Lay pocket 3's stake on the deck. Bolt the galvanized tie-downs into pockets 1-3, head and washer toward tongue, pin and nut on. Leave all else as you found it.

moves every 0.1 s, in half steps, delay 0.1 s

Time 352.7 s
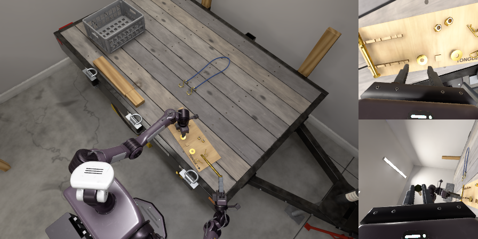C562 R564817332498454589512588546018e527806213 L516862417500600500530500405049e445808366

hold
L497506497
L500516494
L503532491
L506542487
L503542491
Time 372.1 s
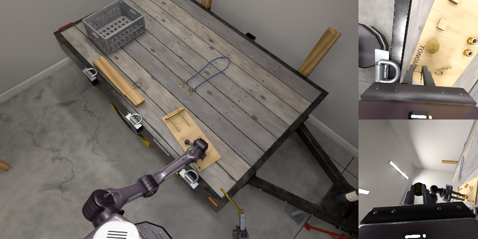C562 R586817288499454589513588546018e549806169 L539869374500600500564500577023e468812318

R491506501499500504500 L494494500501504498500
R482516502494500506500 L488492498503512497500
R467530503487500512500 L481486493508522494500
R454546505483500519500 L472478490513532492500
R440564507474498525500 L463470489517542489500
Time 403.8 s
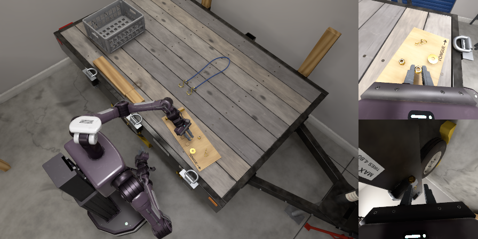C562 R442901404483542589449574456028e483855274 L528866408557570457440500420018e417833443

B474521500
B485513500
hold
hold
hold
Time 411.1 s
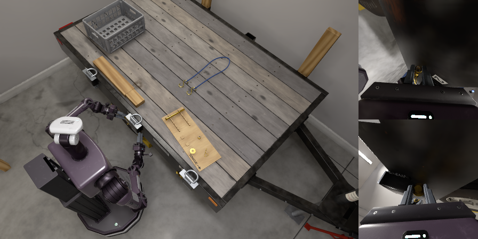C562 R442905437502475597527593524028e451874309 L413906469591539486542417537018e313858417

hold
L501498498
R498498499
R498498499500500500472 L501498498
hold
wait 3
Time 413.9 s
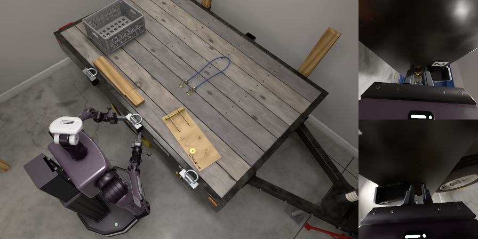C562 R442906437506511599490599489018e456871299 L416905466599492493492401493018e317862414

R498500499477500528500e516494497 L502496494535502461500
R497500501479500529500 L502496494532502462500
R497500501483500526500 L501496496528500467500
R498500499485500518500 L499496496523500476500
R498500499492498510500 L493498502513500488500
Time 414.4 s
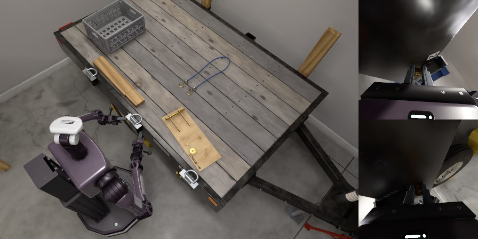C562 R442906437501532595467589470018e459870298 L416905466592462487460415465018e328861430

R499500502499496504500 L489498507
L489498507
L489498507500498500500
hold
hold
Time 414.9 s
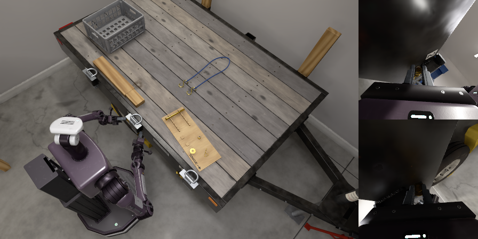C562 R442906437498534594465588468018e460870298 L416905466591460486458418462018e331860432

L491498507501500498511
hold
hold
L489498507500498500500
hold
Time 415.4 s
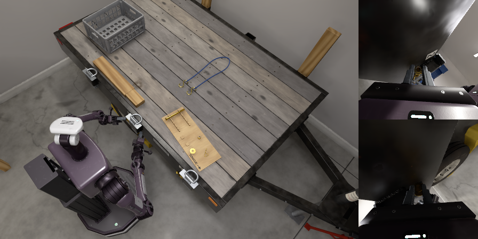C562 R442906437498534594465588468018e460870298 L415905467590460486457418461027e331860432

hold
L503498499497500501500
R497498501507500492500 L505498498487494508500
R497498501514500484500 L506498496473486516500
R498498499520500479500 L504498495467482522500e453528397
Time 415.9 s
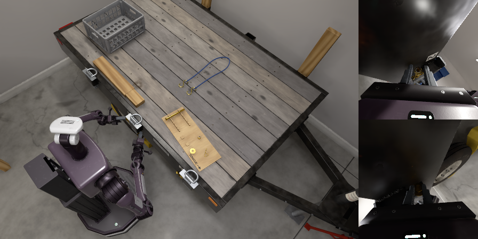C562 R442906437500530595469590471018e460870298 L415905467593463492463414466029e329861430

R498498499521500478500 L503500497467480527500
R498498499522500474500 L502500501464478530500
R498498499527500471500 L502502501460474537500
R500498500528500469500 L502502501460470543500
R500498500528500469500e491508525 L500502500463468546500
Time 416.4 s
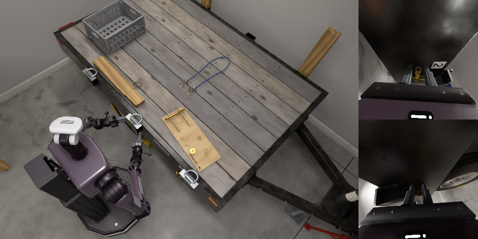C562 R442906437504507600492599493018e456871299 L416906466598495521496400496029e321867396

R499498502528500467500 L502502501464468549500e502490416
R499496502528500467500 L502502501466470550500
R498496499527500471500 L501502496468472548500
R498496499521500476500 L499502496477478543500
R499496502515500482500 L497500497485484531500
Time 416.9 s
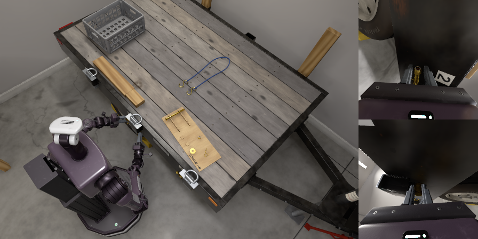C562 R442905437502479598521596520018e452873306 L416906466579547540536412532029e322866375

R497498501507500492500 L499500497493492514500
R498498499503500499500
hold
L499500497
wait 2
L501500498
hold
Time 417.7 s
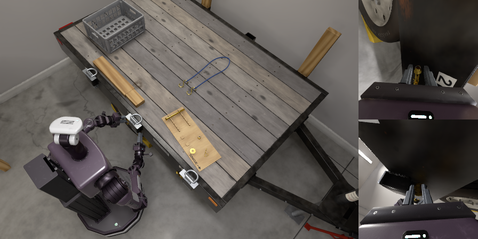C562 R442905437501474597527593524018e451873309 L416907466571556542542418539029e324866374

hold
L498500499500500500471
hold
hold
hold
L501498498
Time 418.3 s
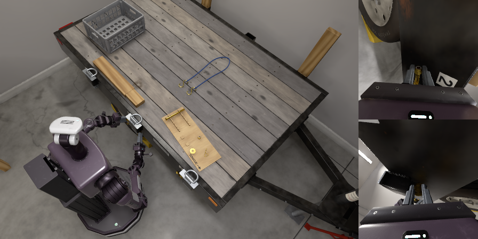C562 R442905437501475597527593524018e451873309 L416907466571556542542418539019e324866374

hold
hold
R500498500493500508500 L501498498510502489500
R499498502483500519500 L503496499524502474500
R499500502475500529500 L501496498535500459500
R499500502470500536500e521492469 L503496499545500450500
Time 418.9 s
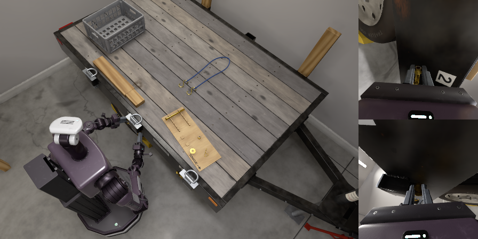C562 R442905437503484599518597515018e452873306 L416906467578541547531409528018e324866371

R499500502467500539500 L501494498551500446500
R498500499465500541500 L501494498551502444500
R498500499465500541500 L501496496549502443500
R498500499465500541500 L501496496549500445500
R498500499470500536500e520492498 L499496496541500455500
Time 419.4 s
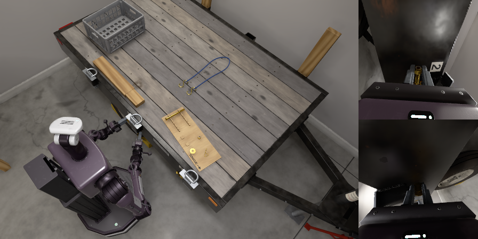C562 R442906437503519598481596481018e457871299 L416905466581471551478404480018e330870376

R498500499477500528500 L499496497533502465500
R498500499488500517500 L499498497520502479500
R500500500495500507500 L499500497507500492500
L499500497
hold
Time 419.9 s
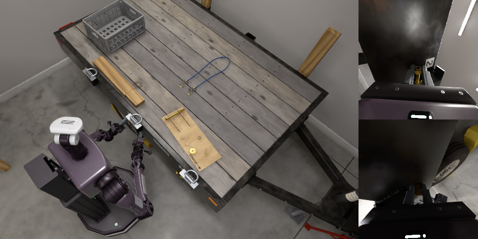C562 R442906437498535594465588467018e460869298 L416905466571443542458418461018e337874395

L500500500500502500511
hold
hold
hold
hold
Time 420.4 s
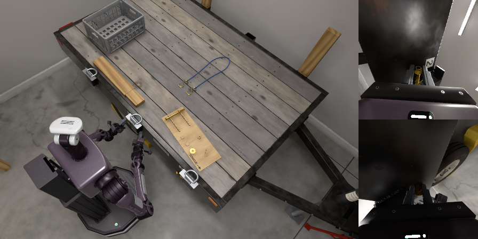C562 R442906437499534594465588467018e460869298 L416905466571443541457418461028e337874396

L501498498500500500500
L501498498499500502500
R500498500507500492500 L501498498490500511500
R500498500517500481500 L503500499476500526500
R498498499527500471500 L501500498465500541500
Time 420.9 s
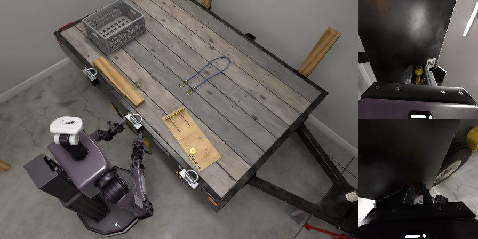C562 R442906437500530595469591471018e460869298 L417905466575451544463413466029e335873392

R498498499533500465500 L500502500455500550500e468472396
R500498500535500461500 L498504499451500555500
R499498502535500461500 L498504499451500557500
R499498502535500461500 L500504500449500556500
R498496499535500461500e487508538 L500504500449500554500
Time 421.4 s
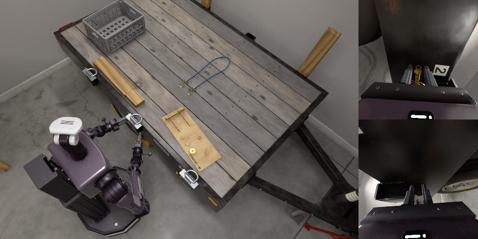C562 R442906437505497600503600503018e455872301 L417906466584514552510401509029e328867368

R498496499531500466500 L498504499458500549500
R499496502524500472500 L497504497467500539500
R500496500514500484500 L497502497479500524500
R498498499
hold
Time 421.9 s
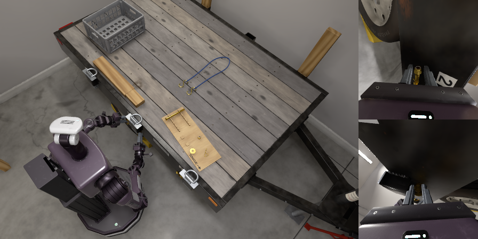C562 R442905437501474597527593524018e451873309 L416907466572556541542418539029e325867373

R498498499500500500500
L501500498500500500471
hold
hold
hold
hold
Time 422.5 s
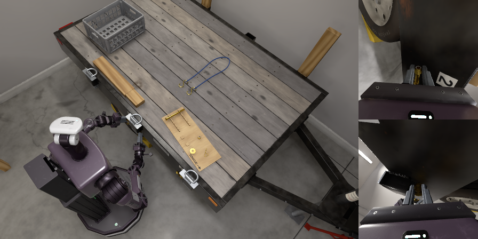C562 R442905437501474597527593524018e451873309 L416907466571557541542418539019e325867374

hold
L499498497503500499500
R500498500493500508500 L501498498510500489500
R500498500483500519500 L501496498524500474500
R500500500475500529500 L501496498537500460500
R499500502470500536500 L502494501545502450500
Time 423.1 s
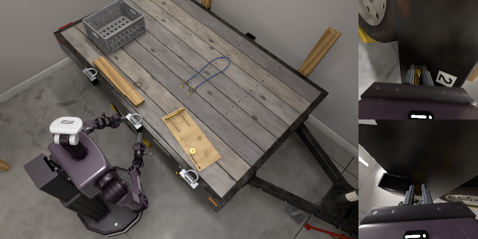C562 R442905437503481598521596518018e453873306 L416907466576545546534411531018e325866370

R499500502467500539500e521490471 L501494498548502447500
R498500499465500541500 L501494498551500446500
R498500499465500541500 L501496498551500446500
R498500499467500541500 L501496498548502447500
R498500499470500536500e518492498 L499496497542502453500
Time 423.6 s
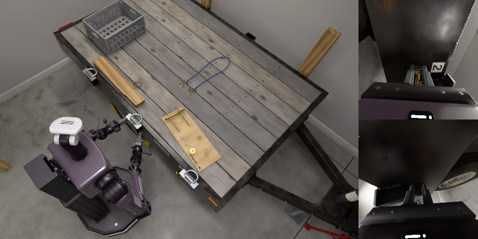C562 R442906437503520598481596481018e458870298 L417905466581471551479404480018e332872382

R500500500477500528500 L499496497534500463500
R500500500488500517500 L498498499520500479500
hold
hold
L498500499500500500511
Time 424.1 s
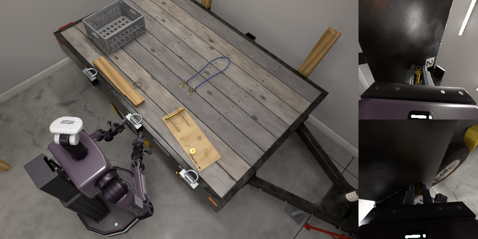C562 R442906437499534594465588467018e460869298 L416905466572444541458418461018e337874395

hold
hold
hold
L501498498
R500498500507500492500 L503498499490502511500
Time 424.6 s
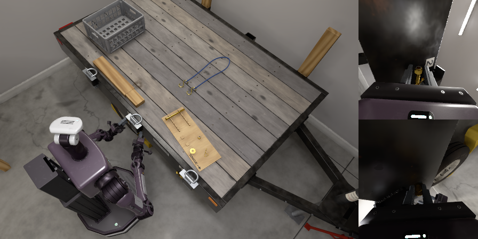C562 R442906437499534594465588468018e461869298 L416905466571444541458418461029e337874395

R500498500517500483500 L503500499476502526500
R498498499526500473500 L501500498463500540500
R498498499533500465500 L501502498455500550500e472474391
R499498502535500461500 L500504500451500555500
R499498502535500459500 L499504502451500557500
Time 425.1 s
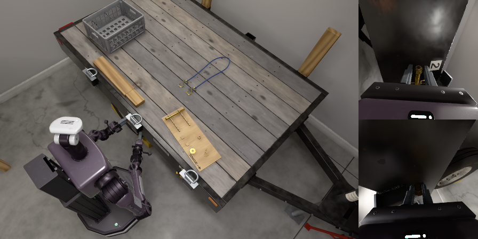C562 R442906437504512599487599489018e456871300 L417905466584485552489401490029e330868371

R499496502535500459500e486508533 L500504500451500557500
R500496500535500461500 L498504499451500555500
R498496499531500466500 L499504497456498548500
R498496499524500472500 L497504497465498539500
R498498499514500484500 L497502497479500524500
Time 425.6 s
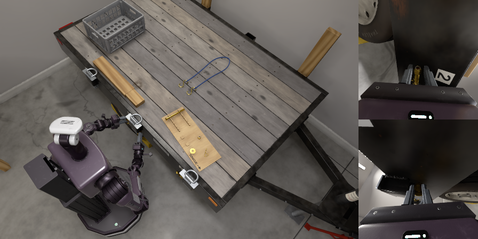C562 R442905437503481598520596519018e452873307 L417906466577544546533411531029e327866369

hold
hold
L501498498502500501471
hold
hold
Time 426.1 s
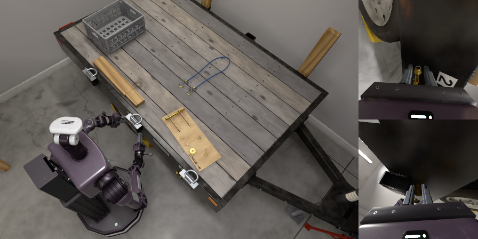C562 R442905437501474597527593524018e451873309 L416907466571556542542418539029e326867372

R494502506
hold
hold
hold
hold
R499498504490498509500 L504496495513502486500
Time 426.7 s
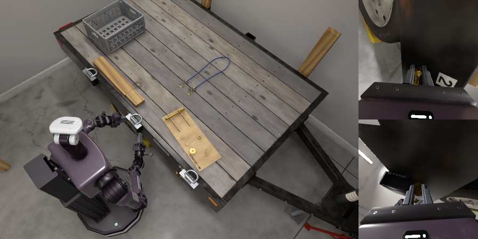C562 R442905436502474597527593525018e451874309 L416907466571557542542418539018e326867372

R498498506480498521500 L506496496528502469500
R499498504472498531500 L506496494539502456500
R499500504467500539500 L506494494547504449500
R497500503465500541500 L505494493551502446500
R497500501465500541500e522490480 L505494491551502444500
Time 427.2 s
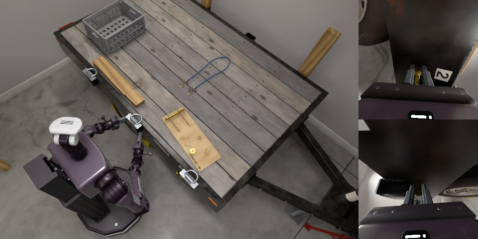C562 R442905437504495600506600504018e455872302 L416906467583519553514402513018e328866366

R497500501467500541500 L505494491551504444500
R497500503467500541500 L503494491551502446500
R497500503471498534500 L501494492542502453500
R497500503478498526500 L501496492531502464500
R497500501488500515500 L500496494519504481500
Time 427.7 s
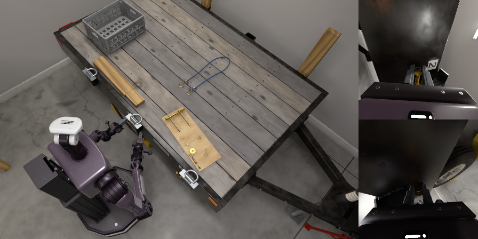C562 R443906437500529596471592472018e460869298 L416905466575453547465412468018e335873388

L502498494
hold
L502498494500502500500
L502498494500502500511
hold
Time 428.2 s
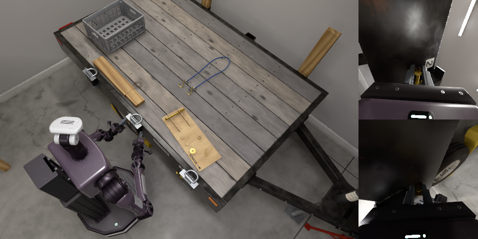C562 R442906437498534594465588467018e460869298 L416904466571443542458418461018e337874395

hold
hold
hold
hold
R500500500502500501500 L501500498499500502500
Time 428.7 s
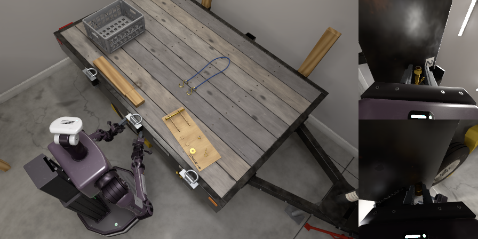C562 R442906437498534594466588467018e460869298 L416904466571444542458418461029e337874395

R500500500509500493500 L503500499487500514500
R500498500519500481500 L503500499473500529500
R500498500528500469500e491504507 L501502498462500542500
R499498502534500463500 L500504500454502552500e474472398
R499498502537500462500 L497506501451502557500
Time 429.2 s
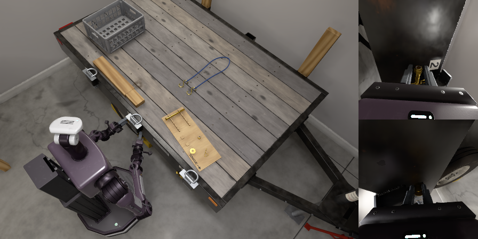C562 R442906437503514599486598487018e458870299 L417905466583481552486402487029e332870374

R499498502535500461500 L498504499451500557500
R499498502535500461500 L498504499451500557500
R499498502535500461500 L499504497451500555500
R498496499529500466500 L499504497458500547500
R498498499521500476500 L499504497469500536500
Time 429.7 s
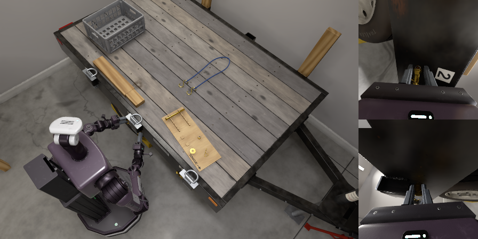C562 R442905437502482598518597517018e453873305 L417906466578542547532410529029e328866367

R497498501511500487500 L499502497483500519500
R498498499504500495500
L498498499
hold
L500498500500502500471
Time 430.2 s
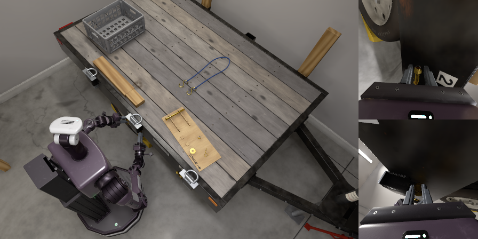C562 R442905437501474597527593525018e451873309 L416907466572556541542418538029e327867372

hold
L499500497
hold
hold
hold
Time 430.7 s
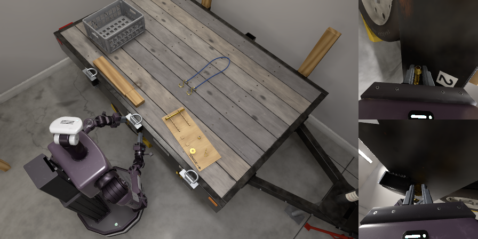C562 R442905437501474597527593525018e451873309 L416907466572556540543418538019e327867372

R499498502497500501500 L501498498503500499500
R499498502490500511500 L503498499513500486500
R500500500482500521500e517494481 L503496499527500471500
R498500499474500531500 L503496499538500458500
R497500501468500538500 L503494499546500448500
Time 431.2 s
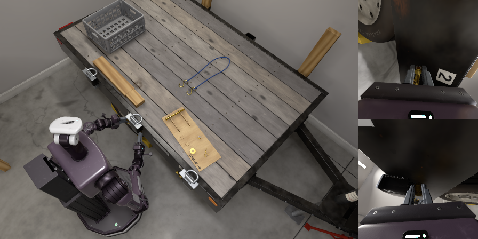C562 R442905437504488599513598511018e454872305 L417906466581532549525406522018e328866367

R497500501465500541500 L501494498551500444500
R498500499465500541500 L501494498551500444500
R498500499467500541500e522490484 L501494496549500445500
R498500499467500539500 L499494496548500447500
R498500499471498534500 L499496496541500455500
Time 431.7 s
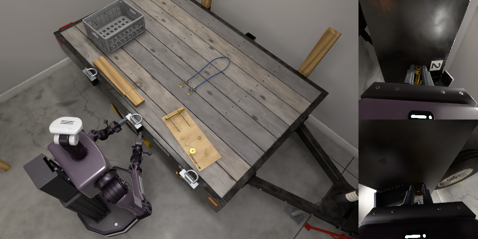C562 R442906437503521598480596480018e458870299 L417905466581469549477405478018e332870376

R497500501478498526500 L499496497531500464500
R500500500488500515500 L499498497517500481500
hold
hold
hold
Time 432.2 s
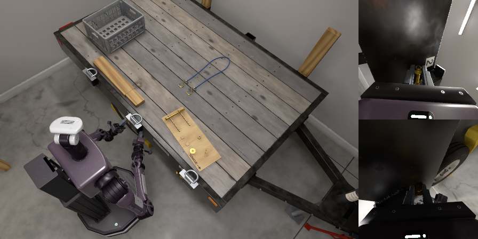C562 R442906437498534594465588467018e461869298 L417905465572443541458418460018e337874396

hold
L498500499500502500511
hold
hold
hold
L501498498
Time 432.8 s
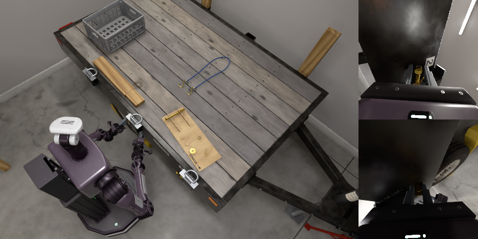C562 R442906437498534594465588468018e461869298 L416905466572444541458418461029e337874396

hold
R498500499506500496500 L503498499494500506500
R498500499513500486500 L503498499480500521500
R498498499523500476500 L501500498467500535500
R500498500531500466500 L501502498458500549500e476476386
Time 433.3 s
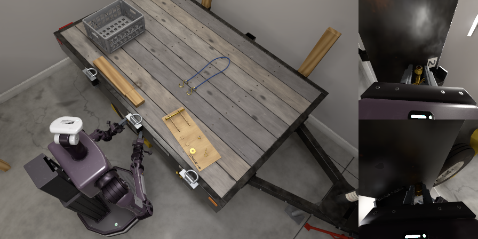C562 R442906437500527596472593474018e460869298 L417905466578456546467410470029e335873389

R499498502535500461500 L500504500453500556500
R499498502535500461500 L497504501451500557500
R499498502535500461500 L497504501449500556500
R499498502535500459500e487510538 L500504500449500556500
R498496499532500462500 L499504497454500552500
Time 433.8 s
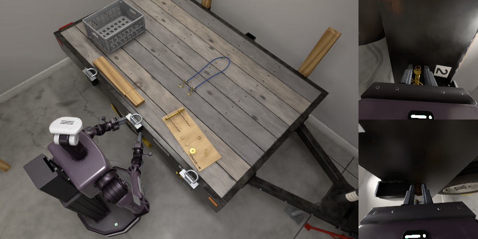C562 R442906437504492600508599508018e455872302 L417906466583524550518403516029e330866366

R499496502525500471500 L499504497464500543500
R499498502515500480500 L499502497476500528500
R498498499507500492500 L497500497489500513500
hold
hold
